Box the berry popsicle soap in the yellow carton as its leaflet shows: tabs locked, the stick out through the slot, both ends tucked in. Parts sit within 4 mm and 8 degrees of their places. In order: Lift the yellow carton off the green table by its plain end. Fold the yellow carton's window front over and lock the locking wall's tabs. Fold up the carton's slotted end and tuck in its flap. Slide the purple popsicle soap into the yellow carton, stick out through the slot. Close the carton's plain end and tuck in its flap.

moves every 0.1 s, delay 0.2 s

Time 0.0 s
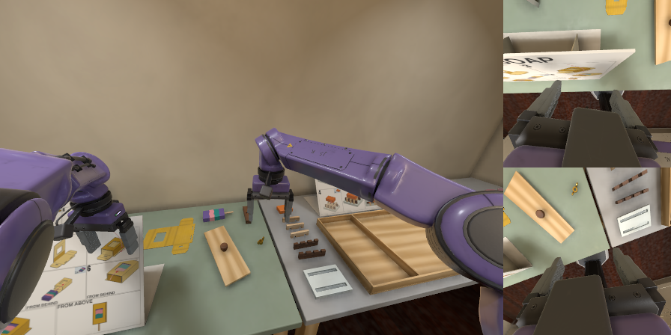C523 R513583350500600500600500496094e564535284 L410592330500600500600500497094e457519263

hold
R500498500 L500498500
R500493500e500493500 L500493500e500493500
R500485500e500485500 L500485500e500485500
R500476500e500476500 L500476500e500476500
R500468499e499471499 L500468499e500471499
R500464499e498469499 L500464499e499469498
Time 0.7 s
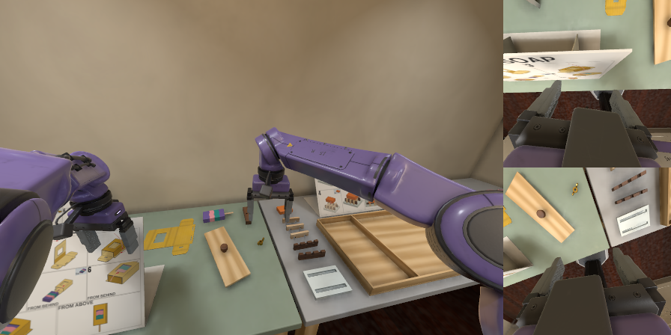C523 R513583350500600500600500496094e564535284 L410592330500600500600500497094e457519263

R500465500e498469499 L500465499e499469498
R500467500e499470500 L500467500e499470499
R500469500e500470500 L500470500e500470500
R500470500e501470500 L500470501e500470501
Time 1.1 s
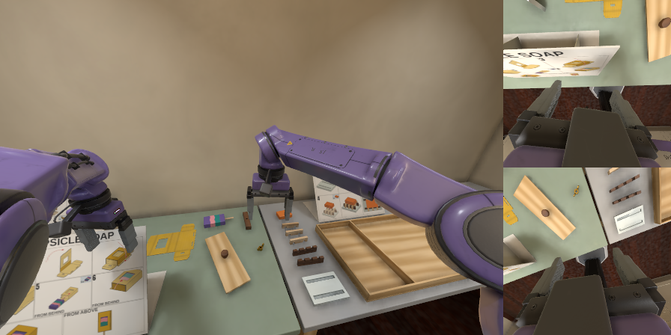C523 R513581350500600500600500496094e564534284 L410591330500600500600500497094e457519263

R500470500e500469500 L500470500e500470500
R500471500e501470500 L500471500e500470500
R500470500e500470500 L500470500e500470500
R500470500e500470500 L500470500e500470500
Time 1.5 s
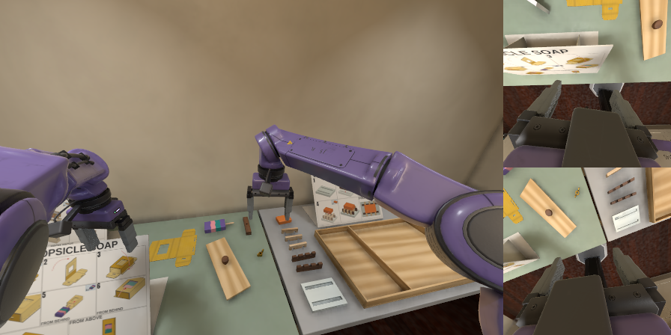C523 R513581350500600500600500496094e564534284 L410591330500600500600500497094e457519263

R500471500e501470500 L500471500e501470500
R500476500e502471501 L500476500e501471502
R500484500e503478501 L500484500e501478502
hold
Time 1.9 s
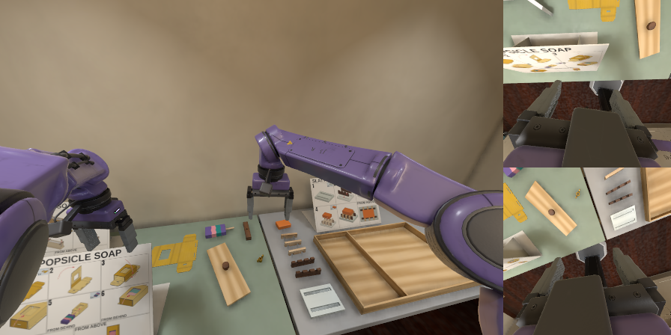C523 R513582350500600500600500496094e564534284 L410591331500600500600500497094e457519263

hold
R500499500
hold
hold
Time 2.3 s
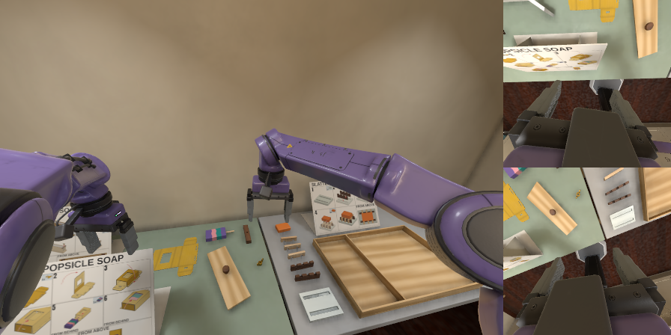C523 R513583350500600500600500496094e564535284 L410593330500600500600500497094e457519263

hold
R501500501501500499500
R503502505503500498500
R505505511507500497500
R507508518511499495500e504503502
R508511526516499494500e506504503
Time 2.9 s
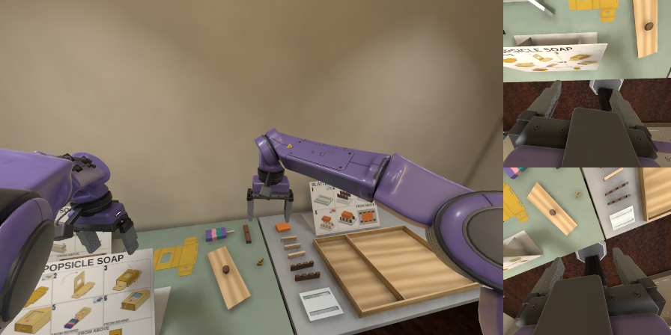C523 R513584351501600501600499496094e564535284 L410593331500600500600500497094e457519263

R508512533520497492500e507506505
R507511540525496492500e508506505
R503508546530493492500e510507506
R495503550534490494500e511508505
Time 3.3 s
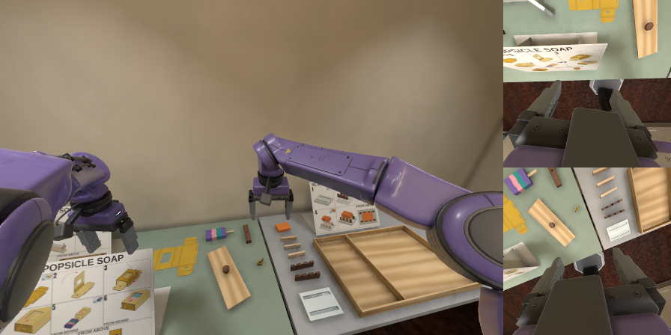C523 R515587358507598517600493497094e566536285 L410592331500600500600500497094e457519263

R485497551538486496500e513509506
R472489549541482500500e514510506
R456481542544476503500e516511506
R439474530544470508500e517512506
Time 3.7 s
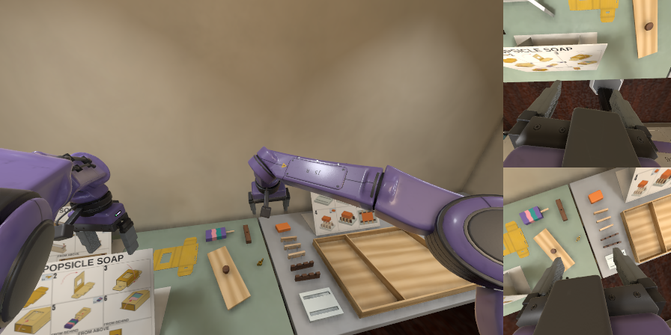C523 R514588373510586549599486504094e569539287 L410593331500600500600500497094e457519263

R425466515543463512500e519514506
R422457504540460517500e522515506 L500499499
R430446497535459520500e525517506
R444440492531460522500e529518505
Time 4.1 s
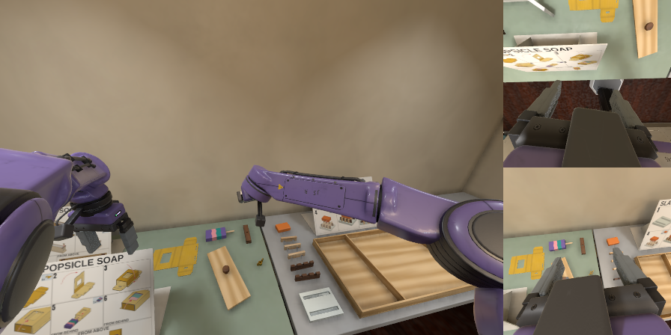C523 R497581382485556581596487526094e574542289 L410592331500600500600500497094e457519263

R460438486526460522500e531519503
R472442478523460520500e533520502
R482451469520459516500e533522501
R490463460518458510500
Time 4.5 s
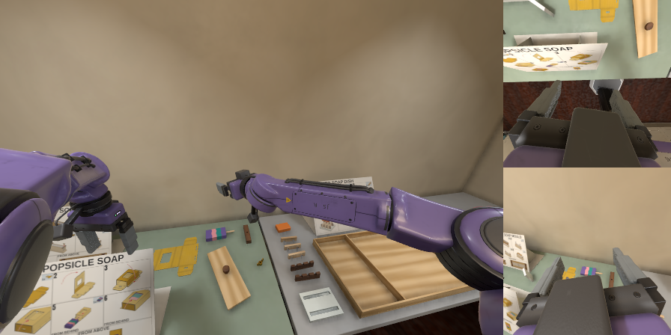C523 R480564381443522579580492559094e582547290 L410592330500600500600500497094e457519263

R499477453515458504500e532524498
R508493449512459498500e531524497 L500500500
R518508448510461492500e530522495
R527523450508464486500e529522494
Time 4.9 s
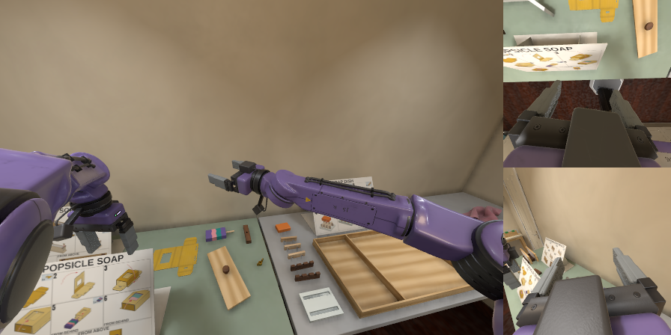C523 R477552369414502551550486585094e591553290 L410592330500600500600500497094e457519263

R535536454506468481500e528522493
R543546459504472476500e526521492
R550554466502476472500e524521492
R556559472501480469500e522518491
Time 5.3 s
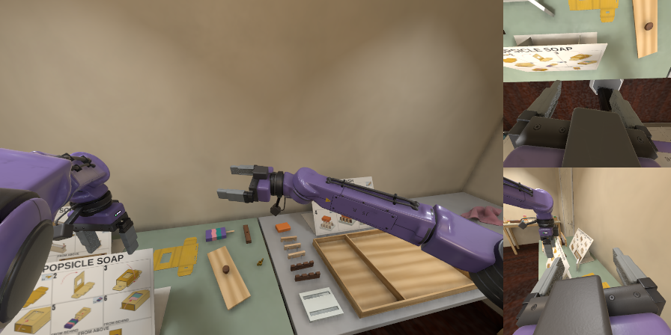C523 R484558354402511518514475596094e600560288 L410592330500600500600500497094e457519263

R561561479500484468500e521517490
R564560485500488468500e519515490
R566558490499492468500e517513490
R565553494499495469500e515510490
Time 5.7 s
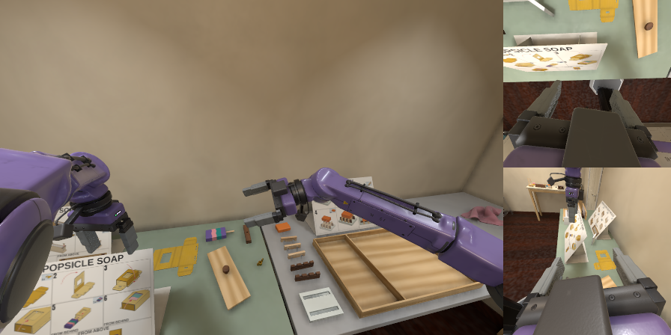C523 R500575346408540498487473595094e607565285 L410592330500600500600500497094e457519263

R563547497499497471500e513510491
R558540499499498474500e511509492
R552533500500499477500e509508494
R545527501500500481500e508506494
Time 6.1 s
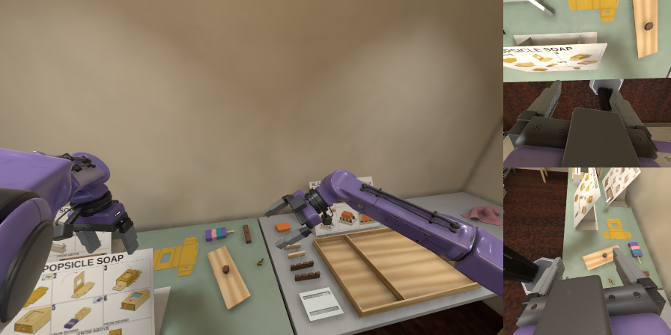C523 R519591344425565493474480594094e611569282 L410592330500600500600500497094e457519263

R536520501500501485500e506504495
R526514500500501489500e504503497
R516508500
R507504500500500496500
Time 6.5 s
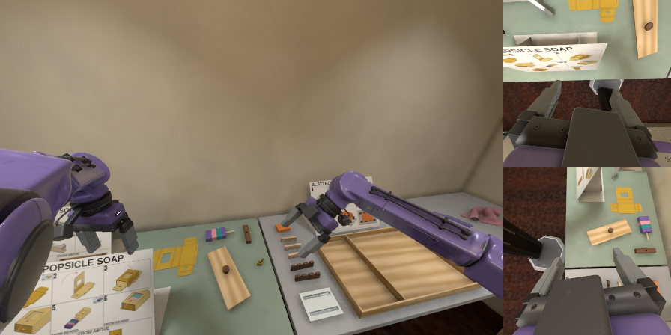C523 R532599344439579493470485594094e613570280 L410592330500600500600500497094e457519263

hold
hold
R500500500
hold
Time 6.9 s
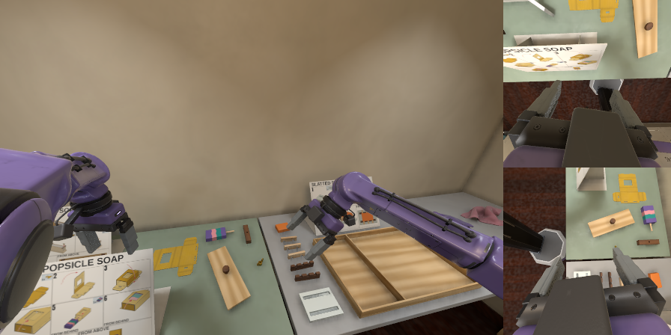C523 R535601344442581493470486594094e613571280 L410592330500600500600500497094e457519263

hold
L501500500
L502502500497503501500
L506506501493507503500e499503506
L510511502488513506500e497505510
L515515504483519510500e496506515
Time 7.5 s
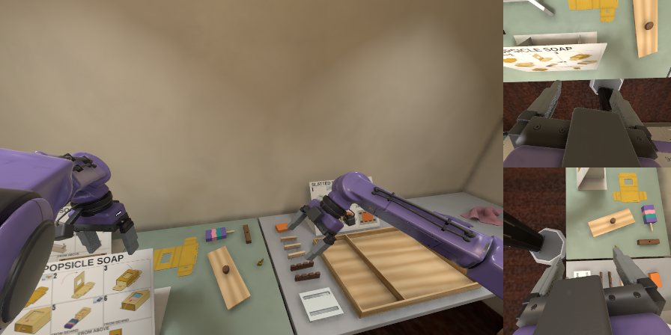C523 R535601344442581493470486594094e613571280 L410593331499600498600501495094e457520264

L519517508478524513500e495509520
L523517513475530517500e494512525
L527516520474535519500e492515529
L531514528476539520500e490518531
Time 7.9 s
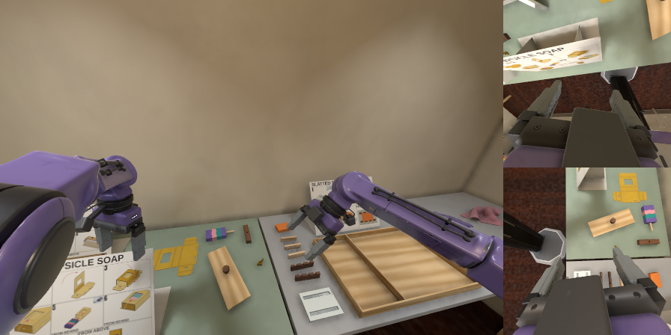C523 R535600344442581493470486594094e613571280 L415598332485597480596509472094e456522269

L536511536479541520500e488520532
L542508543484542518500e486522532
L548505548489542514500e483523532
L554503548494540508500e479523530
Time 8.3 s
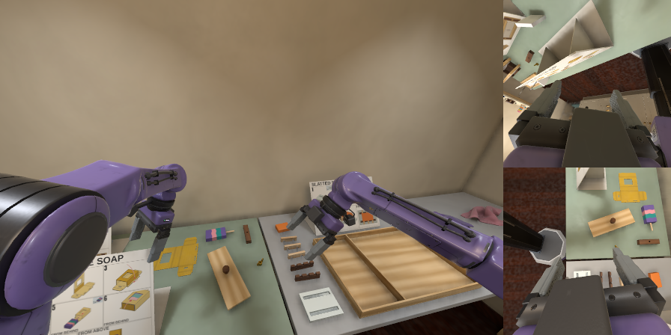C523 R535601344442581493470487594094e613571280 L425601341456584470573515434094e452527279

L557502545497537500500e475522528
L558500537499532491500e469521524
L556498528498528482500e463519520
L552494518497524474500e458517516
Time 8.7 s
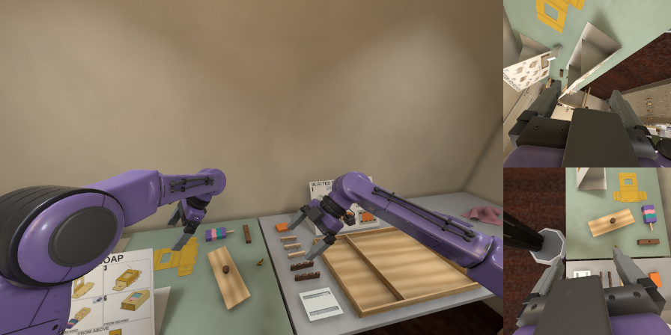C523 R535601344442581493470486594094e613571280 L441603355442580485541513410094e446534287

L547489510496521469500e455515511
L541483504496518467500e455514507
L535478500497516467500e456512503
L527474498498514469500e460511501
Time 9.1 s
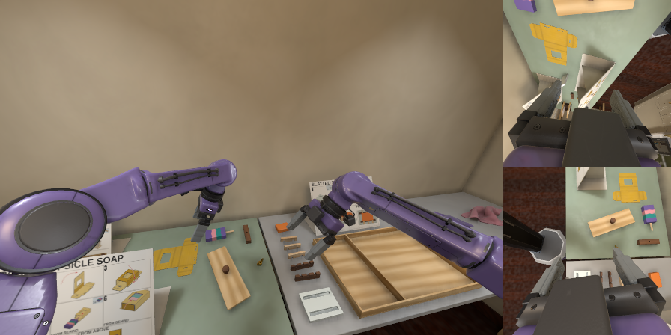C523 R535601344442581493470486594094e613571280 L457600360464593494520501402094e434539292

L520474498499512473500e465509499
L514477498500509479500e473508498
L509482499501507485500e481506499
hold
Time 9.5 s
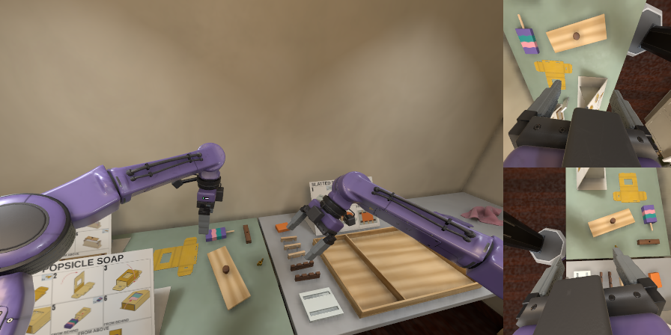C523 R535601344442581493470487594094e614571280 L464593360491600495506496400094e423542292

hold
L501497499500501498500
hold
hold
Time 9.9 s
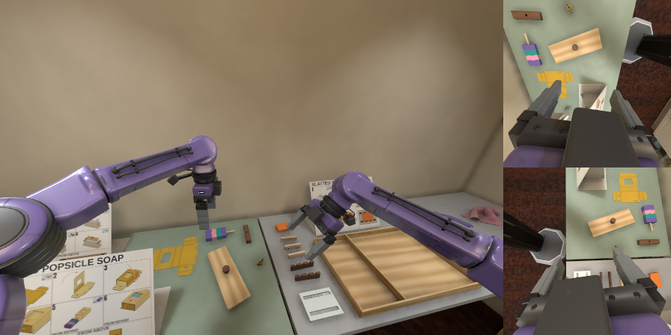C523 R535600344442581493470487594094e613570280 L465590359499600496503496400094e420543291

L500500500
hold
B500500502
B500500508
B500500517
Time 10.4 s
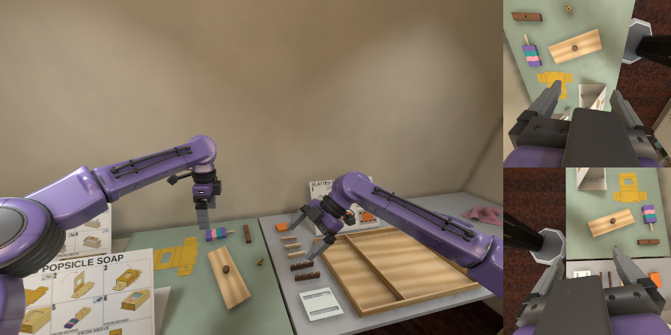C523 R535600344442581493470487594094e613570280 L465590359499600496502496400094e420543291

B500500527
L497500499 B500500536
B500500545
R498499500 B500500553
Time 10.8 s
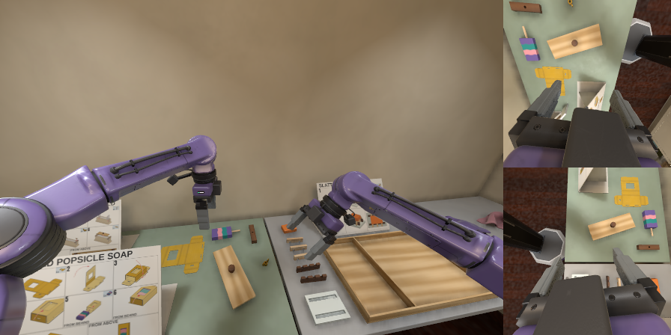C523 R535600344442581493470486594094e613570280 L465590359499600496502496400094e420543291

B500500560
R498499500 B500500567
L499500500500499500500 B500500573
L498500500 B500500579
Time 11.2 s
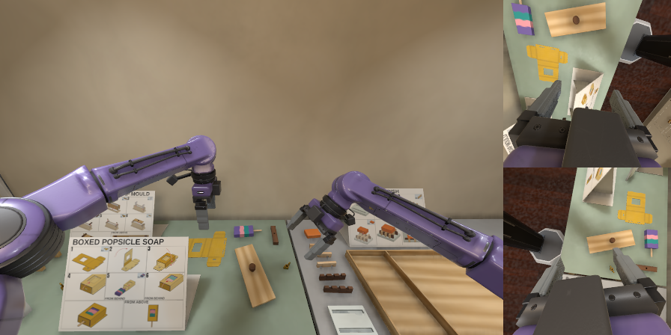C523 R534600344442581493470487594094e615570277 L465590359499600496502496400094e421543293

B500500583
B500500586
R499500499 L499499499 B500500588
B500500590
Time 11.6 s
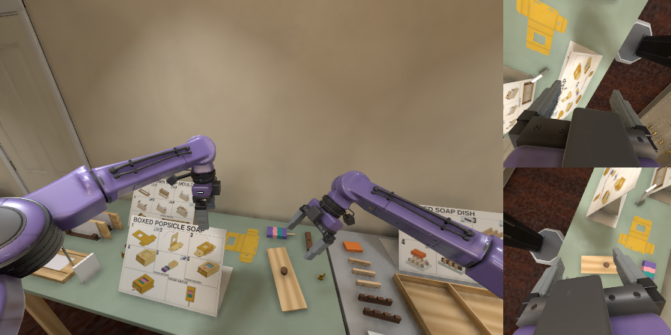C523 R534600344442581493470487594094e613570280 L465590359499600496503496400094e420543291

B500500591
B500500590
B500500589
B500500586
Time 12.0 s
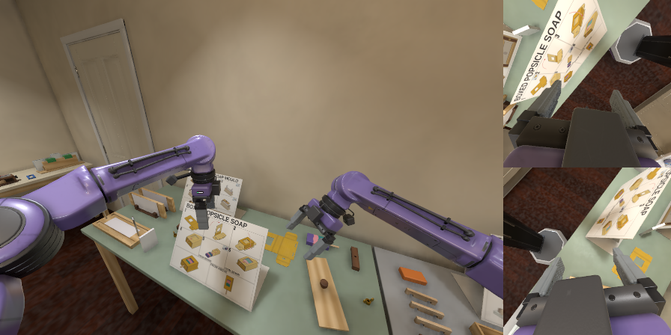C523 R534600344442581493470487594094e613570280 L465590359499600496503496400094e419543291

B500500582
B500500577
B500500572
B500500566
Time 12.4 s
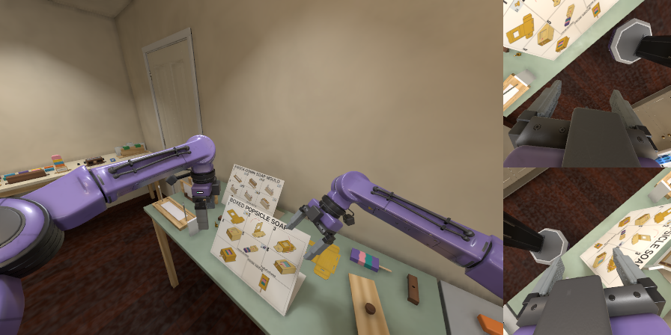C523 R534600344442581493470487594094e613570280 L465590359499600496503496400094e420543291

B500500559
L501500500 B500500551
R502500500 B500500543
L502500500 B500500534
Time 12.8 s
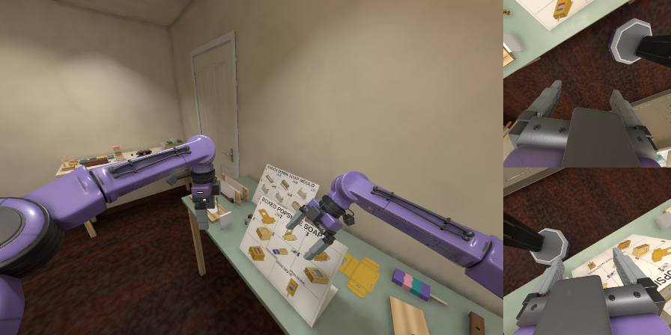C523 R534600344442581493470487594094e613570280 L465590359499600496503496400094e420543291

B500500525
R502500499 B500500515
R502500499 L503500500500501500500
B505500501
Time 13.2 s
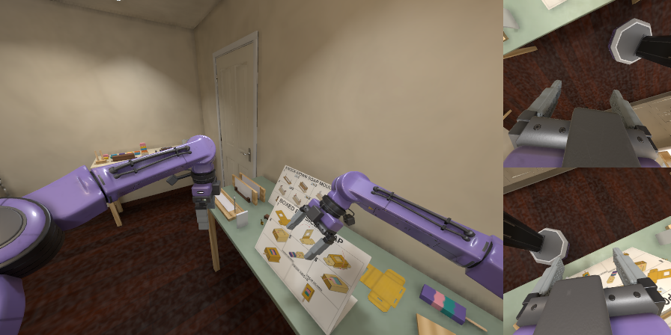C523 R535600344442581493470487594094e614570280 L465590359499600496503496400094e420543291

B514500500
L501500501 B524500500
B533500500
B542500500
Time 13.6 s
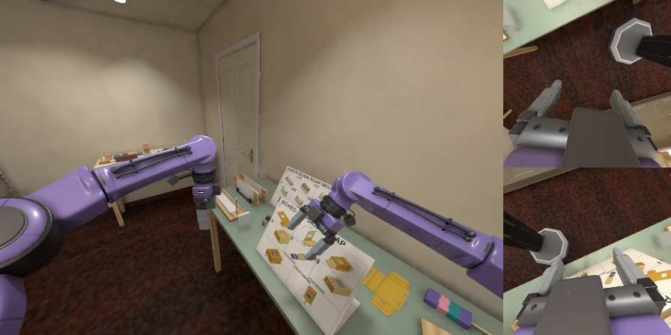C523 R535600345442581494470486594094e613571282 L465589360499600497502497400094e420543293

B551500501
B558500501
B564500501
B568500501
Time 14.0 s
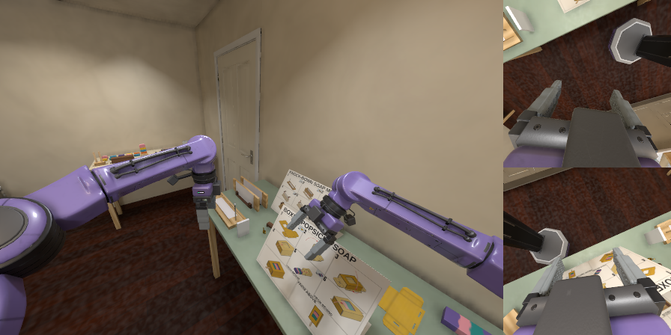C523 R535600344442581494470486594094e614570281 L465590360499600496502496400094e420543292

B572500501
B574500501
B575500501
B574500501
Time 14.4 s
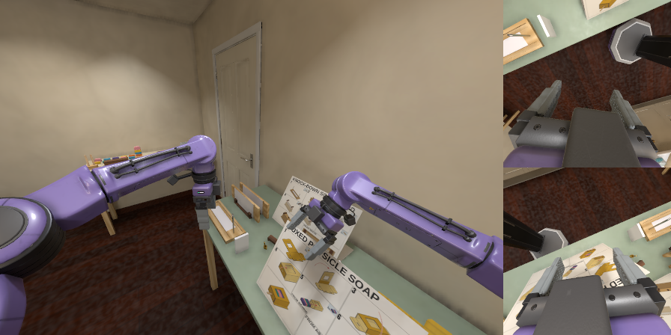C523 R535600344442581493470486594094e613570280 L465590359499600496502496400094e420543292

B573500501
B570500501
B565500501
B559500501
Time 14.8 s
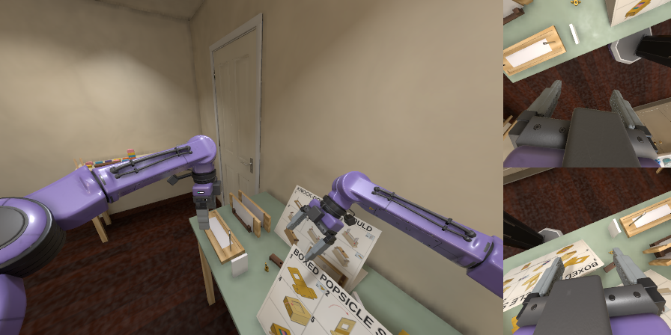C523 R535600344442581493470487594094e613570280 L465590359499600496502496400094e420543291

B552500500
B545500500
B536500500
B527500501
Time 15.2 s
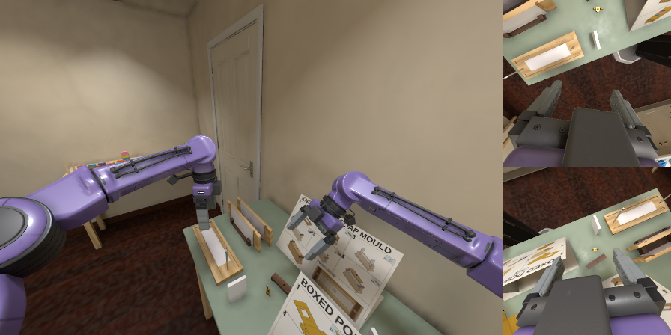C523 R535601344442581493470487594094e613570279 L465590359499600496502496400094e420543291

B517500500
hold
B502500496
B500500491
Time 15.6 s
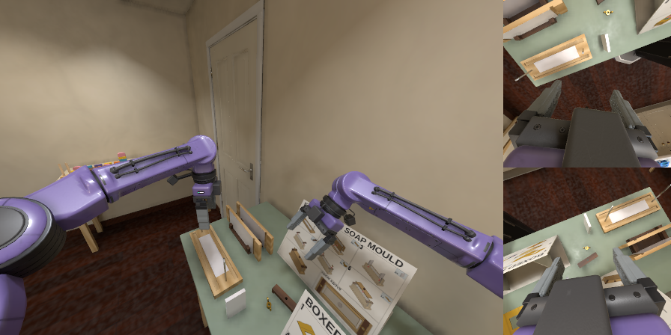C523 R535601344442581493470487594094e613570279 L465590359499600496502496400094e420543290

B500500483
B500500475
R502501502 B500500467
R502500500 L502500501 B500500460
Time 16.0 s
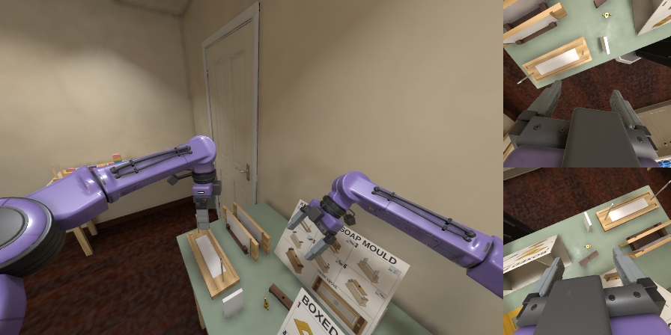C523 R535600344442581493470487594094e614570280 L465590359499600496502496400094e420543292

B500500454
B500500448
R501499499 L501499499 B500500442
R501500500 L501500500 B500500437
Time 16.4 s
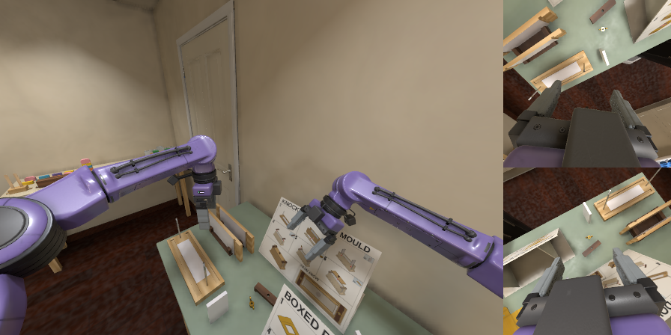C523 R535600344442581493470487594094e614570280 L465590360499600496502496400094e420543292

B500500432
B500500427
B500500422
L501499499 B500500418
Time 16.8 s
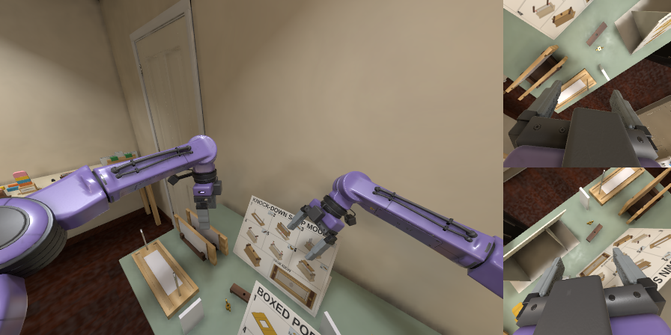C523 R535600344442581493470487594094e614570279 L466590359499600496502496400094e420543291

R501500499 B500500414
B500500412
B500500410
B500500408
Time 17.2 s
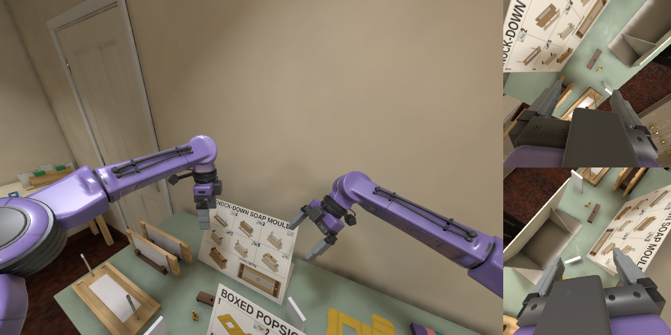C523 R535600344442581493470487594094e614570280 L466590359499600496502496400094e421543292

R500499499 B500500407
R500499499500501500500 B500500406
B500500407
B500500408
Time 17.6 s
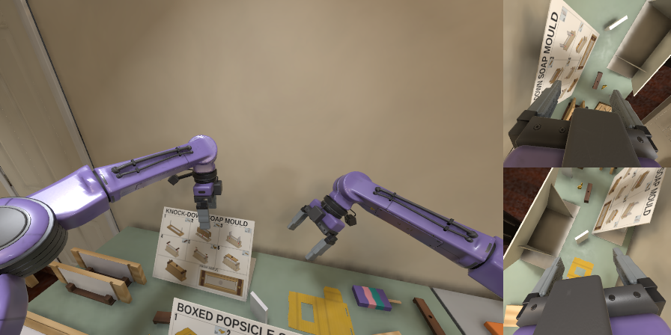C523 R535600344442581493470487594094e614570279 L466590359499600496502496400094e420543291

R500500499500500500500 B500500410
L500500499 B500500411
B500500413
B500500417
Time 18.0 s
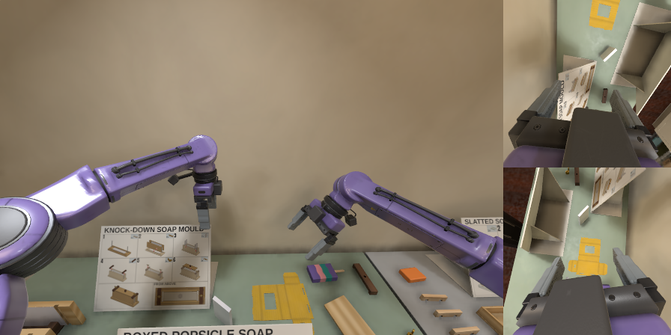C523 R535600344442581494471487595094e614570279 L466590359499600496502496400094e420543291

B500500421
B500500426
B500500430
R499499500 B500500435
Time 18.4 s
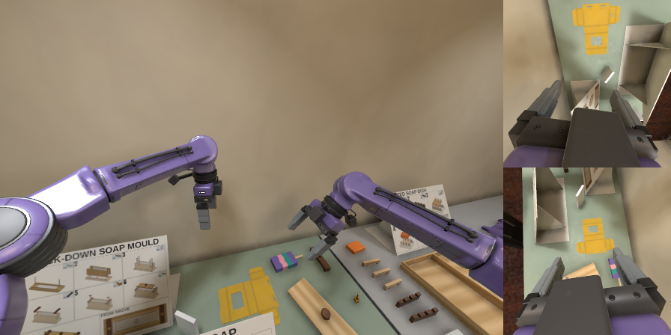C523 R535600344442581493471487595094e614570279 L466590359499600496502496400094e420543292

B500500441
L499500500 B500500447
R499500500 B500500454
R498500500 L498500500 B500500460
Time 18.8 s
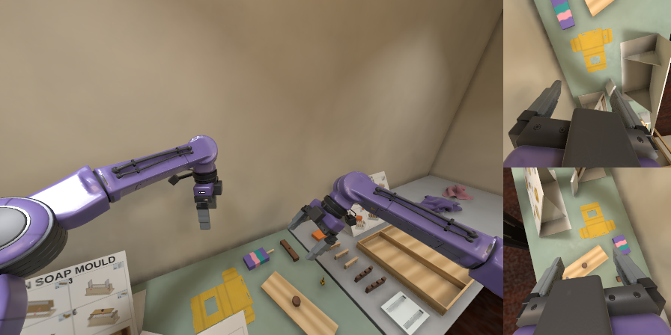C523 R535600344442581494471487595094e614570280 L466590359499600496502496400094e420543292

B500500467
L498500499 B500500474
B500500481
B500500488
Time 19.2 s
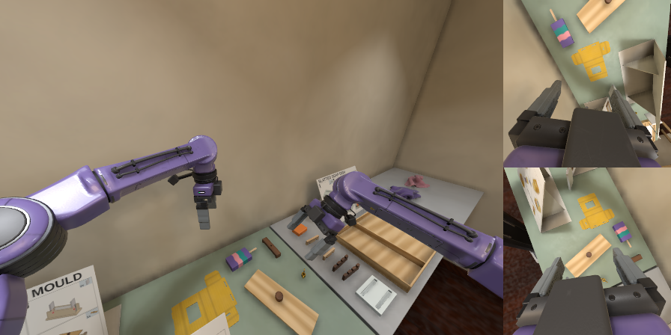C523 R535600344442581494471487595094e614570280 L466590360499600496502496400094e420543292

R498500500 L498499500
hold
hold
L499500500
